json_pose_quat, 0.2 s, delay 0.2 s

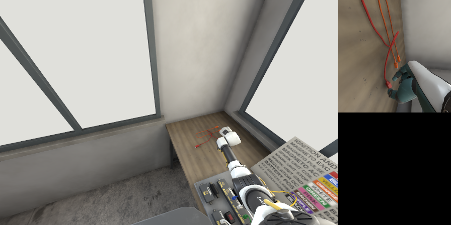R 520 -622 25, 8 -67 -74, 99 13 -1, 13, tips 15 27 124, 15 67 126, 7 43 74, -10 40 66, -21 39 59. Base. Camera 84 -41 738, 75 -19 -63, -25 -97 -1
{"arm": {"position": [0.520, -0.622, 0.025], "rotation": [0.271, 0.614, 0.700, -0.242], "gripper": 0.013, "thumb": [0.015, 0.027, 0.124], "index": [0.015, 0.067, 0.126], "middle": [0.007, 0.043, 0.074], "ring": [-0.010, 0.040, 0.066], "little": [-0.021, 0.039, 0.059]}, "base": [0.000, 0.000, 0.000]}

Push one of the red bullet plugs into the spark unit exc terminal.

{"arm": {"position": [0.520, -0.624, 0.013], "rotation": [0.272, 0.614, 0.700, -0.242], "gripper": 0.012, "index": [0.015, 0.067, 0.125]}}
